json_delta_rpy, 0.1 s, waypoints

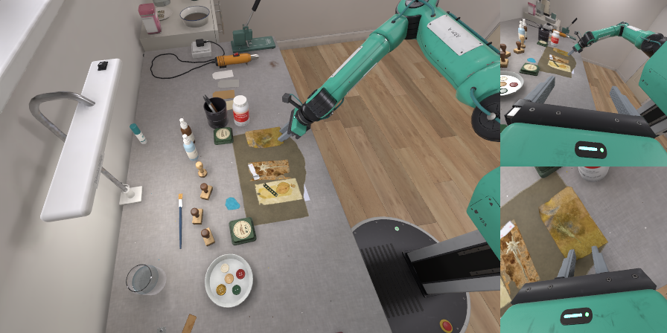R 487 -538 16, 47 -19 -86, -38 -92 -1, 32. L 528 89 205, -22 -96 -18, -96 18 21, 110. Camera 681 -1 706, -6 -52 -85, -99 16 -3

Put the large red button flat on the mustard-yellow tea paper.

{"right": {"position": {"x": -0.3, "y": 0.1, "z": -2.6}, "rotation": {"roll": -0.6, "pitch": 0.2, "yaw": 0.0}}, "left": {"position": {"x": 0.4, "y": -0.7, "z": -0.1}}}
